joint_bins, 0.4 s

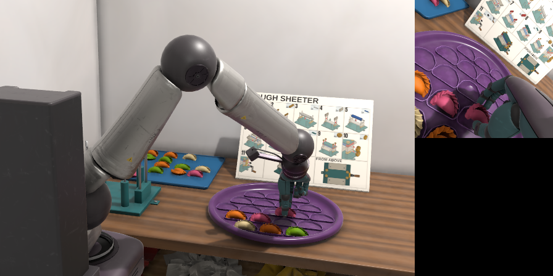R joints 83 36 33 94 22 36 -76, 412 -389 45, 1 0 -100, 100 1 1, 27, tips 15 25 124, 24 67 125, 6 66 125, -10 41 61, -21 40 56. Torso joints 571. Base. Camera -701 -413 547, 94 20 -28, 22 -98 3

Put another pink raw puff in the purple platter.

128 133 127 133 130 116 127 32 128 128 128 128 128 128 128 127 127 128 128 128 128 128 127 128 128 128 128
